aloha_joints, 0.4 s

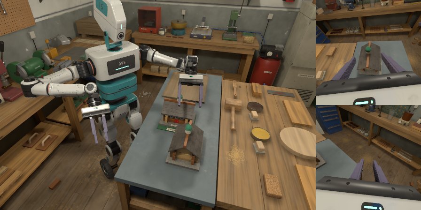R joints 108 70 -104 124 -134 76 81, 555 -366 206, 74 -27 -61, -34 -94 0, 36. L joints 76 34 -49 84 -105 70 -4, 663 103 263, 55 -55 -63, -71 -71 0, 100. Torso joints 389. Base. Camera 1220 -574 881, -63 51 -59, 63 78 1
[1.318, 0.587, -0.851, 1.464, -1.826, 1.221, -0.065, 0.78, 1.891, 1.221, -1.820, 2.170, -2.344, 1.332, 1.408, 0.28, 0.389, 0.000, 0.000, 0.000]

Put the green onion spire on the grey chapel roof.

done
